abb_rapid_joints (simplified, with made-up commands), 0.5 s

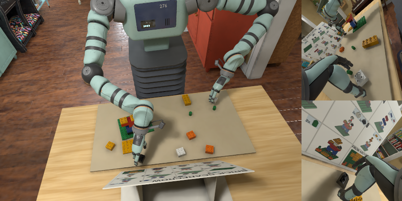R joints 55 26 -60 71 48 -93 114, 583 -138 831, 0 0 -100, 88 -48 0, 47, tips 13 -1 102, 13 80 103, 5 37 62. L joints 10 80 -49 128 48 -32 27, 303 265 832, 0 0 -100, -71 70 0, 68, tips 13 1 105, 18 -80 106, 3 -80 105. Torso joints 301. Base. Camera 965 -72 1594, -67 0 -75, 9 99 -8
T_ROB_R: MoveAbsJ [55.3,26.0,-59.9,71.3,47.6,-92.5,113.9], v10, fine, tool0;
T_ROB_R: g_MoveTo 46.8;
T_ROB_R: Set_thumb [12.9,-1.1,101.9];
T_ROB_R: Set_index [13.0,80.0,102.8];
T_ROB_R: Set_middle [5.2,36.6,62.1];
T_ROB_L: MoveAbsJ [10.2,80.2,-49.3,127.7,48.1,-32.5,27.5], v10, fine, tool0;
T_ROB_L: g_MoveTo 68.0;
T_ROB_L: Set_thumb [12.6,0.9,104.9];
T_ROB_L: Set_index [18.3,-79.8,105.6];
T_ROB_L: Set_middle [3.3,-79.7,105.4];
Set_torso [301.1];
Set_base [0.0,0.0,0.0];

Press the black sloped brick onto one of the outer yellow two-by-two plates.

T_ROB_R: MoveAbsJ [55.2,26.3,-59.9,71.5,47.6,-92.4,113.8], v10, fine, tool0;
T_ROB_R: g_MoveTo 47.0;
T_ROB_R: Set_thumb [12.9,-0.6,101.7];
T_ROB_R: Set_middle [5.2,36.2,61.9];
T_ROB_L: MoveAbsJ [10.2,79.9,-49.2,127.9,47.9,-33.1,27.9], v10, fine, tool0;
T_ROB_L: g_MoveTo 68.1;
T_ROB_L: Set_thumb [12.7,0.8,104.9];
T_ROB_L: Set_index [18.2,-80.0,105.6];
T_ROB_L: Set_middle [3.3,-79.4,105.3];
Set_base [0.1,-0.1,0.0];
